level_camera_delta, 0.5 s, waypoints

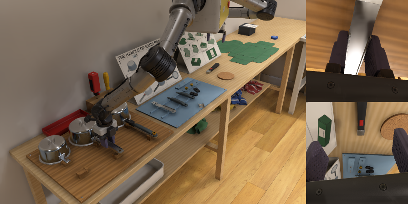R 399 683 1952, -6 99 -12, 91 0 -42, 94. L -238 815 1039, 0 100 0, 66 0 75, 27. Base. Camera 865, -2 51 86, 100 4 0

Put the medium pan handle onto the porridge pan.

R500500500 L500512499500500500473 B500500500
